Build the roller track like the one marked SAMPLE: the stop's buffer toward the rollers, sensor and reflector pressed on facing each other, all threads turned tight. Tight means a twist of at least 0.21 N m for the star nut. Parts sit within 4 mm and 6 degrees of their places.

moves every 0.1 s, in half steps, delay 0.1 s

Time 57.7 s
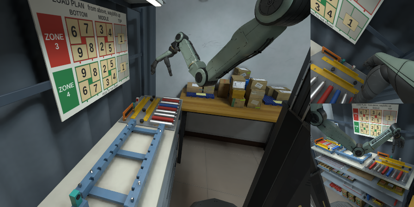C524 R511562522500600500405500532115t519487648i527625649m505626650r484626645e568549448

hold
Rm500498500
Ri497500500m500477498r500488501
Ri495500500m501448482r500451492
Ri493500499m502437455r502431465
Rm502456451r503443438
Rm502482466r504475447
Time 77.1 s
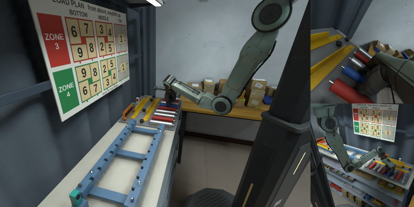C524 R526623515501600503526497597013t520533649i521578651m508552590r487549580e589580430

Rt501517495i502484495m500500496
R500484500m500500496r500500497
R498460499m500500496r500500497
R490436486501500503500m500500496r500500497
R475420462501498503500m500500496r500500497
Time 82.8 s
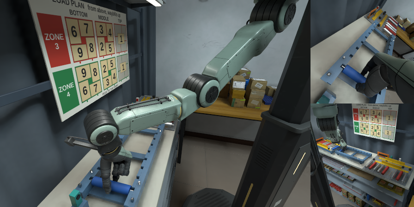C524 R463616339491594467524534591012t520534649i521578650m508554576r486552568e538542373

Rt500499500i500501500
R502500501502500501500
R502500501503500499500t500499500i500501500
R501498503
R501484503t500497500i499503500
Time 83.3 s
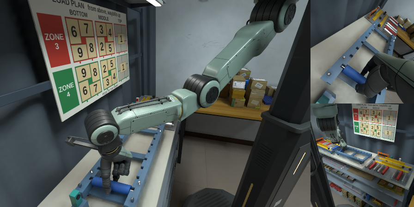C524 R463616339492594467523534591016t520532649i520580650m508554576r486552568e538542373

R501466503
R496450507502494501500
R493444515502484504500m500499505r500498504
R491450528506468506500m500500507r500499506
R490462541509454508500m500500507r500499506
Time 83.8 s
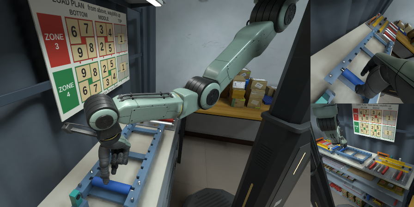C524 R462605342493594467514533593020t520529649i520582650m508553579r486551570e540544374

R491468547509448508500m500500503r501499506
R497470546509446508500m500500503r501498505
R502472544507446507500r500499504
R506474542508446505500i500501500m500500503
R510478543508446505500m500500503r500500501
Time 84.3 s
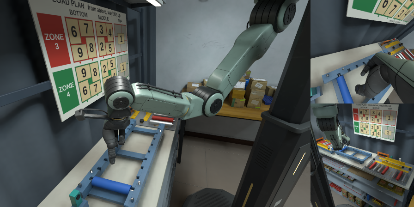C524 R461597353500596472470526592020t520529649i520583650m508553585r487549578e548556382

R514480545507446507500
R517480544507446507500m499500502
R521482545508446505500i500499500
R525486545508446505500m500499502
R529488547507448504500
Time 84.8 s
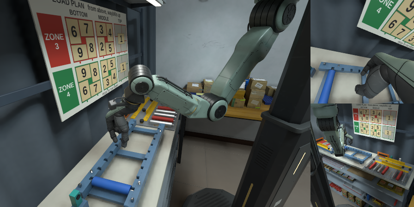C524 R466591365507598482427517566020t520529649i520584650m508553588r487549579e558567391

R532490550507448507500
R536494552507446507500
R541500555507446507500
R543502559509448508500
R545508563508450510500
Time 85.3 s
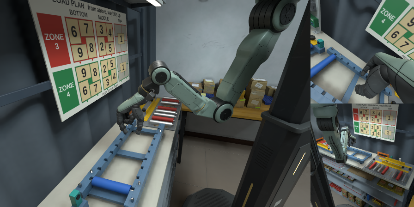C524 R476589382506600494402507517020t520529649i520583650m508552590r487549579e571575403

R543512562506456509500
R538514551503466507500
R528512537502476504500
R513508520
R503504507502498501500
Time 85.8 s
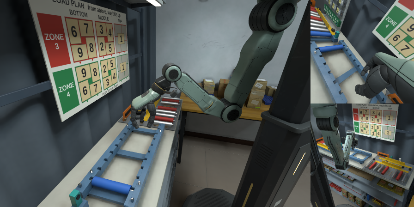C524 R486591395500600499401500485020t520529649i520583650m508552590r487549579e587581412

hold
hold
R500500500
hold
R500502500e503492499
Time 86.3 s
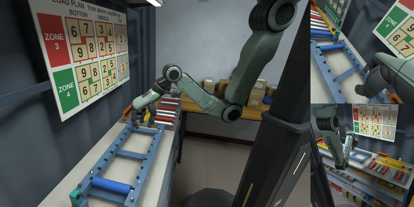C524 R486592395500600500401500484020t520529649i520583650m508552590r487549579e588581412

Re509484501
Re513476502
Re515472503
Re518468502
R500502500500500500500e518464502
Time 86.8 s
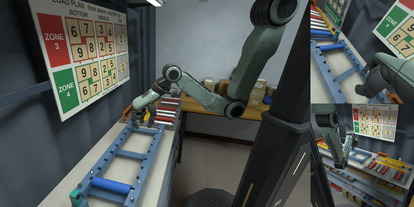C524 R486592395500600500401500484020t520529649i520583650m508552590r487549579e590576413

Re518462502
Re518462502
Re518464502
Re513466502
R500498500e512470500
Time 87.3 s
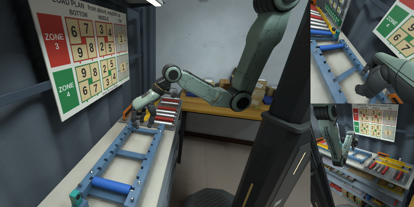C524 R486592395500600500401500484020t520529649i520583650m508552590r487549579e595566413

Re509476501
Re506482502
hold
hold
hold
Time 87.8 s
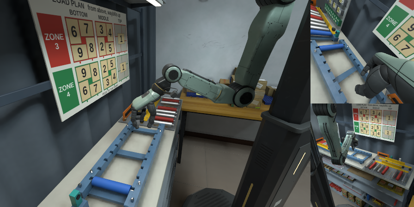C524 R486592395500600500401500484020t520529649i520583650m508552590r487549579e597560413

hold
R506502513500512500500
R512508529500528500500
R517510544501542503500
R519510555501550503500
R520508561502556501500
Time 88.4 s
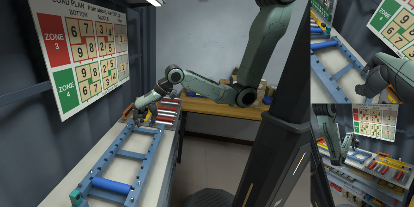C524 R488594401499600500400499504020t520529649i520583650m508552590r487549579e601561414

R521506564503558499500
R520502565504560501500
R520502565504560501500
R522504562504560501500
R522506562504560501500
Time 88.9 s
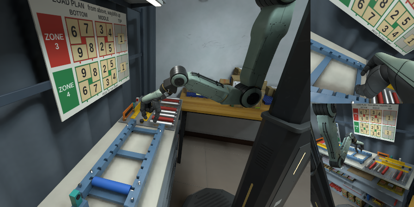C524 R493595417499600501414498550020t520529649i520583650m508552590r487549579e605561414

R520510561504560501500
R520514561504560501500
R521518559504560501500
R525522557503560499500
R526530555503560499500
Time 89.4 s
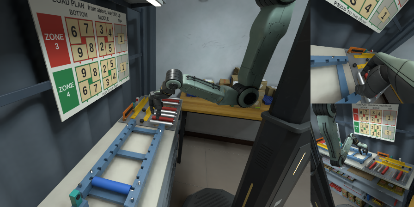C524 R500599435499600504459496591020t520529649i520583650m508552590r487549579e601561414

R526538552504558501500
R525546550506556499500
R524548544506552499500
R520546532504542501500
R513538520502528501500
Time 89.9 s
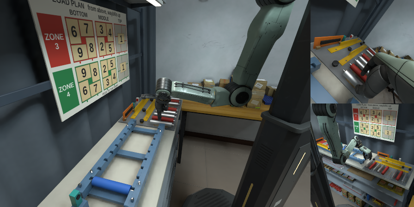C524 R508610449502600507512493599020t520529649i520583650m508552590r487549579e593560415

R508520510501514498500
R503504502
hold
hold
R500500500
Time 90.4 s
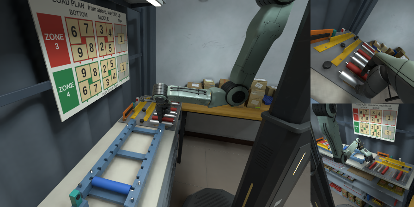C524 R510615452503600508525491596020t520529649i520583650m508552590r487549579e591560415

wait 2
R501512498
R501524498
R500530500501500503500
R500528500
R503524499500500500500
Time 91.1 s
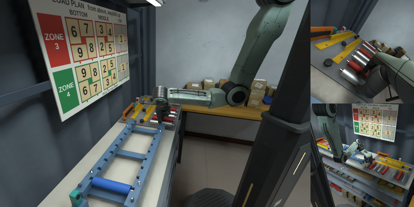C524 R510619451502600508525491596020t520529649i520583650m508552590r487549579e591560415

R500516500
R500508500
R500502500
R500500500
hold
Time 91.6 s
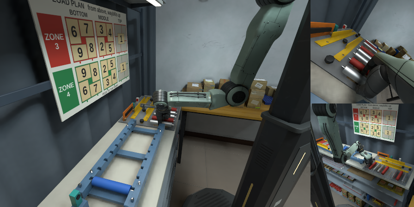C524 R510623451502600508525491596020t520529649i520583650m508552590r487549579e591560415

Rt500502500i500498500
Rt500506500i500495500
Rt500509500i501492500
Rt500505500i501495500
Rt500502499i500497499
Rt501508497i501491497m500500497r500500498
Rt501515496i502485496m500499496r500500496
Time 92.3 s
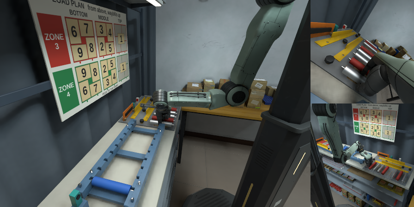C524 R510623451502600508525491596013t520534649i520579650m508552590r487549579e591560415

Rt501517495i502484495
R500494500m500500496r500500497
R500474500m500500496r500500497
R498448496m500500496r500500497
R486422481496496502500m500500496r500501497
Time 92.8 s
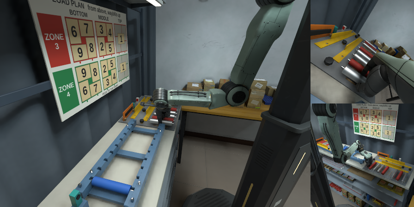C524 R510619451502600508525491596011t520535648i520578650m508552583r487549574e591560415

R472412463492492505500m500500496r500501497
R454424439488488504500
R441446421484486506500t502516496m500501497r500501497
R436462411483486508500
R438474405483486508500
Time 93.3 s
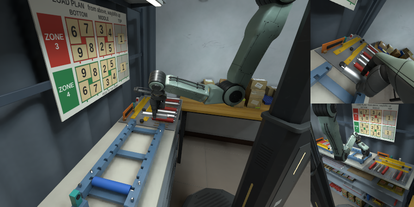C524 R498600436496600498516502599011t520535648i520578650m508552577r487550569e585559413

R443480401481490507500m500501499r500501499
R448484397481492507500
R452488395482496505500
R455492392483498504500
R458496389483502504500
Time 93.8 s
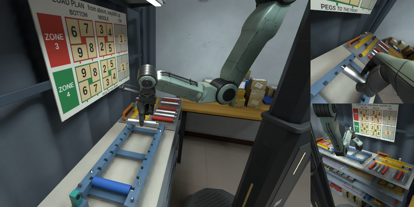C524 R484596410491598484508517598012t520535648i520578650m508554576r487552568e573554407

R460500388486504503500
R466506387488506500500
R469512387488508497500
R469518389489510498500
R472524393491510496500
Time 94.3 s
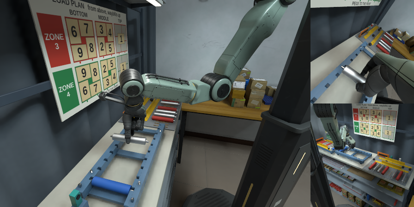C524 R473597379490596473513528595012t520535648i520578650m508554576r487552568e559546395

R477528407491510496500
R481528419493510496500
R485526435495508497500
R487526454495506497500
R494522472
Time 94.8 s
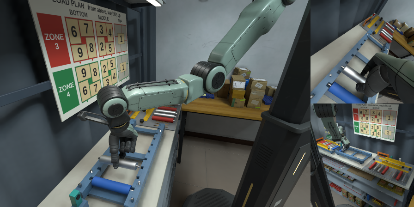C524 R466605353491594468523533592012t520535648i520578650m508554576r487552568e546533382

R498510489
hold
hold
hold
hold
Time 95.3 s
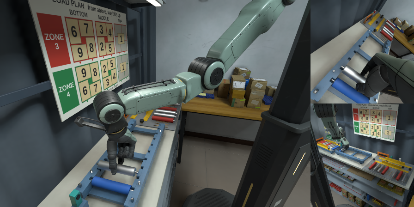C524 R466608350491594467524534591012t520535648i520578650m508554576r487552568e542529380

R500504500
R502508501500502500500
R502516501
R502522501
R500524500
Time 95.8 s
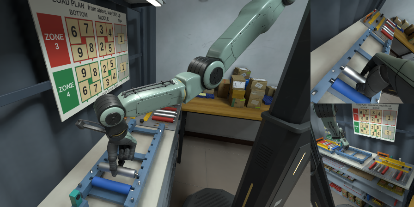C524 R466611351491594467525534591012t520535648i520578650m508554576r487552568e542528379

R498524499
R500518500
R502512501
hold
hold
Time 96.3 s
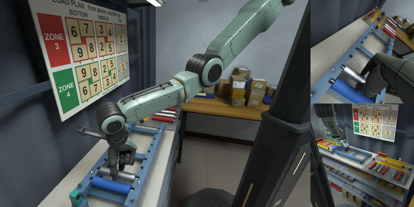C524 R466616350491594467525534591012t520535649i521578649m508554576r487552568e540526378

hold
R500502500498500499500t502513497i502489498
Rt501504499i501496499
Rt500499500i500501500
hold
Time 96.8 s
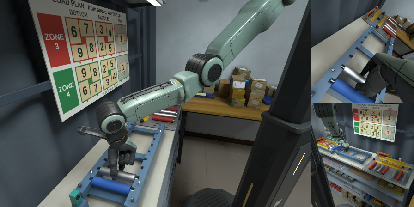C524 R466616350491594466525535590013t520534649i521578650m508554576r487552568e540526379

hold
R501498503t500499500i500501500
R501484503t500497500i499503500
R502466504t500497500
R506458516i500501500
